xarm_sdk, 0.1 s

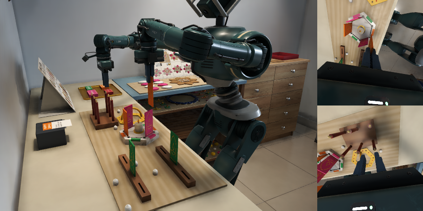R 492 -276 972, -1 0 -100, -1 -100 0, 25. L 370 7 1043, 0 1 -100, -100 1 0, 3. Base. Camera 754 944 1294, -39 -86 -34, -91 41 -1
right.set_servo_cartesian([492.3, -276.1, 972.3, 179.8, 0.3, -0.4])
right.set_gripper_position(196)
left.set_servo_cartesian([370.1, 7.0, 1042.7, 179.9, 0.8, -90.5])
left.set_gripper_position(24)
base.move(0.0, 0.0, 0.0)

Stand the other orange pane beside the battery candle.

right.set_servo_cartesian([492.5, -275.6, 972.5, 179.8, 0.3, -0.4])
left.set_servo_cartesian([369.1, -1.9, 991.7, 179.9, 0.4, -90.5])
left.set_gripper_position(0)
